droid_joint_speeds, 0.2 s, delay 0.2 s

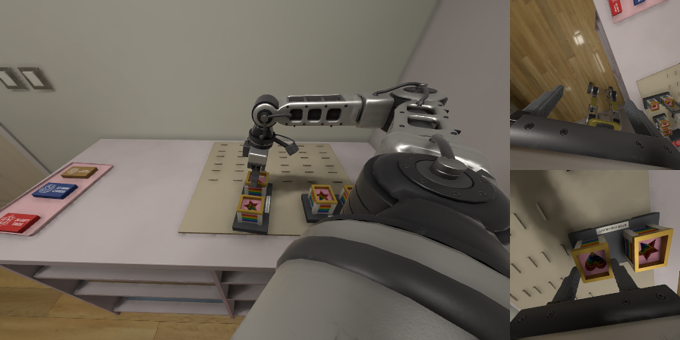R joints 89 89 -93 122 -92 80 1, 347 -368 957, 10 6 -99, -52 85 0, 55. L joints 144 13 -134 40 -37 115 -162, 481 206 1340, 0 0 -100, 0 -100 0, 110. Torso joints 431. Base. Head -50 40. Camera 95 -65 1314, 49 -59 -64, -77 -64 0

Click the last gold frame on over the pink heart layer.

[-0.03, 0.00, -0.02, 0.00, -0.03, -0.04, 0.00, 0.60, 0.00, 0.00, 0.00, 0.01, 0.00, 0.00, 0.00, 0.00, 0.000, 0.000, 0.000, 0.00, 0.00, 0.00]
